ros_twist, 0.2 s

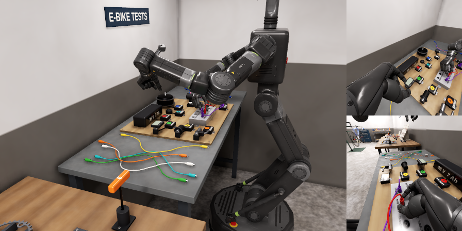R 312 26 896, -51 31 -81, 50 87 2, 10, tips 15 29 125, 16 65 125, 6 43 75, -10 41 66, -22 39 60. L 439 400 1112, -29 -49 -82, -87 50 1, 10, tips 15 -29 125, 15 -64 126, 6 -44 74, -10 -40 66, -21 -39 60. Base. Camera -69 1474 1421, 35 -87 -35, -93 -36 -2

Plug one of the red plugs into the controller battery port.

right_twist: {linear: {x: 0.000, y: 0.000, z: 0.000}, angular: {x: 0.00, y: 0.00, z: 0.00}}
right_gripper: {position: 0.004}
right_thumb: {thumb_x: 0.001, thumb_y: 0.027, thumb_z: 0.000}
right_index: {index_x: 0.001, index_y: -0.014, index_z: 0.002}
right_middle: {middle_x: 0.000, middle_y: 0.000, middle_z: 0.000}
right_ring: {ring_x: 0.000, ring_y: 0.000, ring_z: 0.000}
right_little: {little_x: 0.000, little_y: 0.000, little_z: 0.000}
left_twist: {linear: {x: 0.000, y: 0.000, z: 0.000}, angular: {x: 0.00, y: 0.00, z: 0.00}}
left_gripper: {position: 0.010}
left_thumb: {thumb_x: 0.000, thumb_y: 0.000, thumb_z: 0.000}
left_index: {index_x: 0.000, index_y: 0.000, index_z: 0.000}
left_middle: {middle_x: 0.000, middle_y: 0.000, middle_z: 0.000}
left_ring: {ring_x: 0.000, ring_y: 0.000, ring_z: 0.000}
left_little: {little_x: 0.000, little_y: 0.000, little_z: 0.000}
cmd_vel: {linear: {x: 0.000, y: 0.000}, angular: {z: 0.00}}
